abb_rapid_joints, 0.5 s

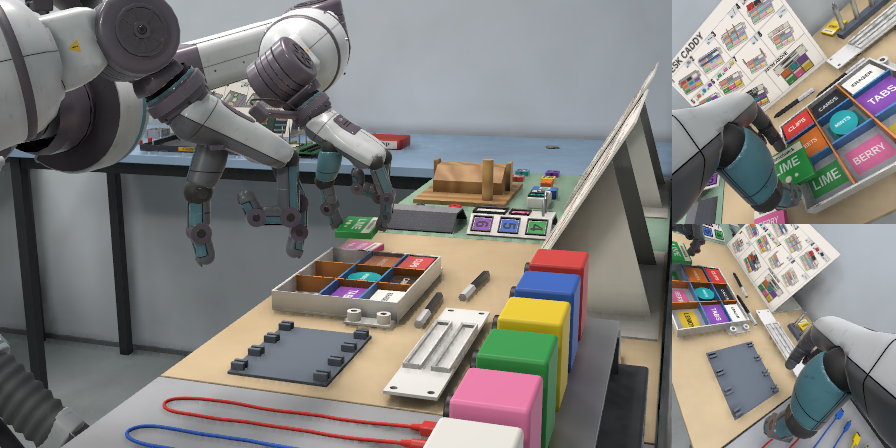R joints 138 76 -86 125 92 -66 17, 627 -274 154, -1 0 -100, 82 57 -1, 50, tips 21 10 154, 21 106 155, 8 54 93. L joints -33 125 75 138 61 -84 83, 607 161 84, 2 12 -99, -100 0 -2, 34, tips 22 -20 153, 22 -92 155, 9 -56 79. Torso joints 292. Base. Camera 1042 -1148 406, -33 91 -23, 94 34 -2
T_ROB_R: MoveAbsJ [138.3,76.0,-86.4,125.1,91.9,-66.0,16.7], vmax, fine, tool0;
T_ROB_R: g_MoveTo 49.9;
T_ROB_R: Set_thumb [21.2,9.9,153.5];
T_ROB_R: Set_index [21.0,106.3,154.7];
T_ROB_R: Set_middle [8.4,54.2,92.6];
T_ROB_L: MoveAbsJ [-32.7,125.1,75.0,138.2,61.3,-84.3,83.0], vmax, fine, tool0;
T_ROB_L: g_MoveTo 34.0;
T_ROB_L: Set_thumb [21.7,-19.6,153.2];
T_ROB_L: Set_index [21.8,-92.3,154.7];
T_ROB_L: Set_middle [8.9,-55.8,78.8];
Set_torso [292.2];
Set_base [0.0,0.0,0.0];

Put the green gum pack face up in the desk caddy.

T_ROB_R: MoveAbsJ [138.3,76.1,-86.4,125.1,91.9,-65.9,16.7], vmax, fine, tool0;
T_ROB_R: g_MoveTo 50.1;
T_ROB_R: Set_thumb [21.4,9.2,153.5];
T_ROB_R: Set_index [21.0,106.2,154.7];
T_ROB_R: Set_middle [8.4,54.0,92.2];
T_ROB_L: MoveAbsJ [-33.3,130.2,73.5,140.0,60.1,-86.7,88.7], vmax, fine, tool0;
T_ROB_L: g_MoveTo 18.6;
T_ROB_L: Set_thumb [23.0,-33.8,151.1];
T_ROB_L: Set_index [23.1,-77.7,152.4];
T_ROB_L: Set_middle [8.9,-55.0,79.5];
